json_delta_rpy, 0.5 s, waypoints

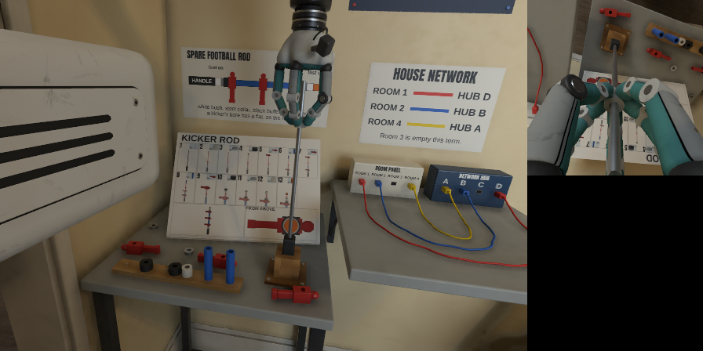R 570 -129 358, 0 0 -100, 49 87 0, 16, tips 0 -17 146, 14 -4 146, 9 12 146, -9 12 146, -16 -5 146. Base. Camera 15 -215 422, 92 25 -31, 28 -96 5

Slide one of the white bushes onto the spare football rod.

{"arm": {"position": {"x": -0.5, "y": -0.6, "z": 7.0}, "rotation": {"roll": -0.1, "pitch": -0.1, "yaw": 0.6}, "grip": 0.11, "thumb": {"thumb_x": 0.0, "thumb_y": -1.0, "thumb_z": 0.0}, "index": {"index_x": 1.1, "index_y": 0.0, "index_z": 0.1}, "middle": {"middle_x": 0.0, "middle_y": 1.1, "middle_z": 0.0}, "ring": {"ring_x": -0.1, "ring_y": 1.2, "ring_z": 0.1}, "little": {"little_x": -1.1, "little_y": -0.1, "little_z": 0.1}}, "base": {"forward": -0.1, "left": 0.0, "turn_left": 0.0}}
